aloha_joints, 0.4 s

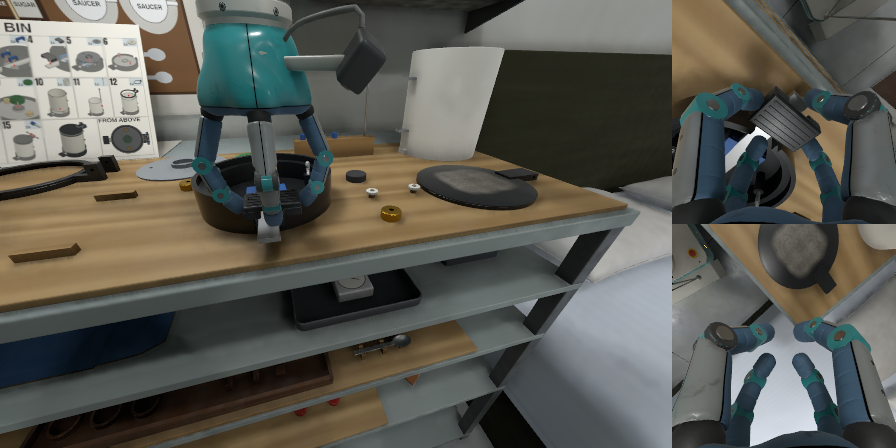R joints 137 77 -110 111 119 -79 122, 428 -268 283, 21 1 -98, 33 -94 6, 26, tips 0 -20 123, 20 0 124, 0 20 123, -20 0 123. L joints 104 37 -93 110 -79 71 -76, 376 61 66, 0 1 -100, -97 -24 0, 47, tips 0 31 123, 30 0 123, 0 -30 123, -31 0 123. Torso joints 410. Base. Head 0 32. Camera 167 0 165, 85 0 -52, 0 -100 0
[1.820, 0.654, -1.628, 1.918, -1.373, 1.232, -1.334, 0.37, 0.000, 0.031, 0.123, 0.030, 0.000, 0.123, 0.000, -0.030, 0.123, -0.031, 0.000, 0.123, 2.386, 1.337, -1.928, 1.929, 2.070, -1.373, 2.130, 0.20, 0.000, -0.020, 0.123, 0.020, 0.000, 0.124, 0.000, 0.020, 0.123, -0.020, 0.000, 0.123, 0.410, 0.000, 0.000, 0.000, 0.000, 0.550]

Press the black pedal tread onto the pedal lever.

[1.823, 0.545, -1.670, 1.805, -1.322, 1.342, -1.368, 0.38, 0.000, 0.031, 0.123, 0.019, 0.000, 0.120, 0.000, -0.030, 0.123, -0.018, 0.000, 0.120, 2.386, 1.336, -1.928, 1.930, 2.070, -1.374, 2.131, 0.20, 0.000, -0.020, 0.123, 0.020, 0.000, 0.124, 0.000, 0.020, 0.123, -0.020, 0.000, 0.123, 0.410, 0.000, 0.000, 0.000, 0.000, 0.550]
